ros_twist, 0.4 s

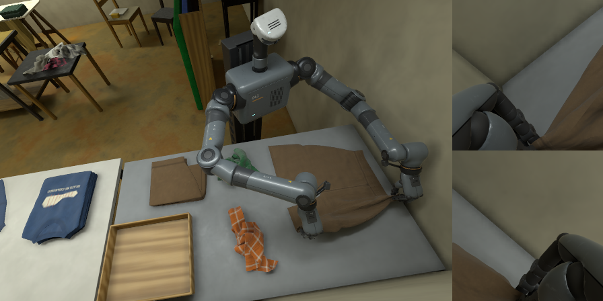R 674 -141 134, -1 -1 -100, 97 -26 -1, 0, tips 17 35 124, 24 50 125, 6 51 124, -13 48 121. L 728 282 83, -1 1 -100, -96 27 1, 1, tips 16 -33 124, 24 -51 125, 6 -51 125, -13 -48 121. Base. Camera 748 -438 999, -54 17 -82, 43 90 -10

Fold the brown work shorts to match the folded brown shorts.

right_twist: {linear: {x: -0.065, y: 0.022, z: 0.070}, angular: {x: 0.00, y: -0.01, z: -0.02}}
right_gripper: {position: 0.000}
right_thumb: {thumb_x: 0.000, thumb_y: 0.000, thumb_z: 0.000}
right_index: {index_x: 0.000, index_y: 0.000, index_z: 0.000}
right_middle: {middle_x: 0.000, middle_y: 0.000, middle_z: 0.000}
right_ring: {ring_x: 0.000, ring_y: 0.000, ring_z: 0.000}
left_twist: {linear: {x: -0.037, y: 0.013, z: 0.041}, angular: {x: 0.00, y: 0.00, z: 0.00}}
left_gripper: {position: 0.000}
left_thumb: {thumb_x: 0.000, thumb_y: 0.000, thumb_z: 0.000}
left_index: {index_x: 0.000, index_y: 0.000, index_z: 0.000}
left_middle: {middle_x: 0.000, middle_y: 0.000, middle_z: 0.000}
left_ring: {ring_x: 0.000, ring_y: 0.000, ring_z: 0.000}
cmd_vel: {linear: {x: 0.000, y: 0.000}, angular: {z: 0.000}}
